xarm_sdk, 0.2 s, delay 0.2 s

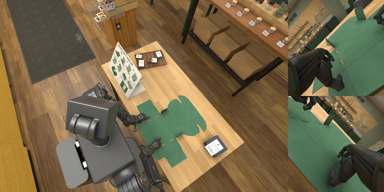R 324 -68 6, 20 4 -98, 96 19 20, 28, tips 13 11 91, 13 68 92, 5 37 62, -8 34 56, -18 33 50. L 328 130 32, 16 -1 -99, -99 2 -16, 29, tips 13 -11 91, 13 -68 91, 5 -37 62, -8 -34 56, -18 -33 50. Base. Camera 132 -170 1219, 23 38 -90, 87 -50 1
right.set_servo_cartesian([324.2, -67.9, 6.5, 168.2, -0.1, 101.1])
right.set_gripper_position(298)
right.move_thumb(13.1, 11.2, 90.7)
right.move_index(13.1, 67.5, 91.6)
right.move_middle(5.1, 36.7, 62.2)
right.move_ring(-8.3, 33.6, 55.6)
right.move_little(-18.2, 33.1, 50.5)
left.set_servo_cartesian([327.9, 129.8, 32.2, -170.7, -0.4, -91.5])
left.set_gripper_position(305)
left.move_thumb(12.9, -10.9, 90.5)
left.move_index(13.0, -68.2, 91.1)
left.move_middle(5.0, -36.7, 62.3)
left.move_ring(-8.4, -33.6, 55.6)
left.move_little(-18.3, -32.9, 50.4)
base.move(0.0, 0.0, 0.0)

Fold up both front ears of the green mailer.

right.set_servo_cartesian([324.0, -67.8, 3.7, 168.2, -0.1, 101.1])
right.set_gripper_position(300)
right.move_thumb(12.1, 11.1, 90.8)
right.move_index(12.9, 67.1, 91.4)
right.move_middle(5.1, 35.9, 62.3)
right.move_ring(-8.4, 33.7, 54.8)
right.move_little(-18.0, 33.1, 50.5)
left.set_servo_cartesian([328.9, 208.3, 24.1, -173.7, 0.0, -77.5])
left.set_gripper_position(302)
left.move_thumb(12.8, -10.8, 90.5)
left.move_index(12.9, -67.5, 91.5)
left.move_middle(5.0, -36.8, 62.9)
left.move_ring(-8.4, -33.6, 55.7)
left.move_little(-18.0, -32.1, 49.9)
base.move(0.2, 0.0, 0.0)
